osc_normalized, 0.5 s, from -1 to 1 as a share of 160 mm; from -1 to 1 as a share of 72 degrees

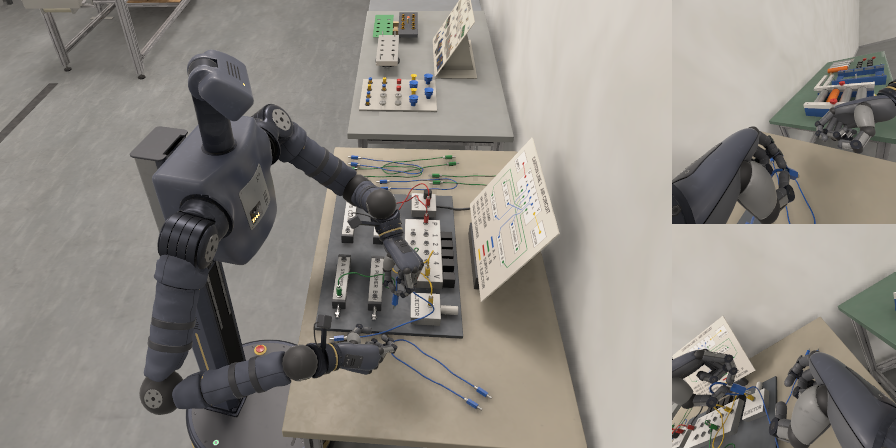R 462 -164 194, 9 93 -36, 98 -15 -14, 12, tips 18 28 106, 17 67 108, 6 43 74, -10 40 66, -21 40 59. L 484 -66 223, -3 -40 -92, -84 51 -20, 0, tips 17 -37 106, 19 -56 108, 7 -44 65, -10 -42 58, -21 -40 52. Base. Camera 649 -961 1250, -24 71 -66, 96 29 -4

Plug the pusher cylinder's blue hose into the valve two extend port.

[-0.200, 0.077, -0.215, -0.292, 0.327, -0.057, 0.75, 0.000, 0.000, 0.000, 0.000, 0.000, 0.000, 0.000, 0.000, 0.000, 0.000, 0.000, 0.000, 0.000, 0.000, 0.000, -0.235, 0.780, 0.024, 0.171, 0.025, -0.002, 1.00, 0.001, -0.024, -0.009, 0.006, 0.020, -0.008, 0.000, -0.006, -0.010, 0.001, -0.006, -0.012, -0.003, -0.006, 0.000, 0.000, 0.000, 0.000]
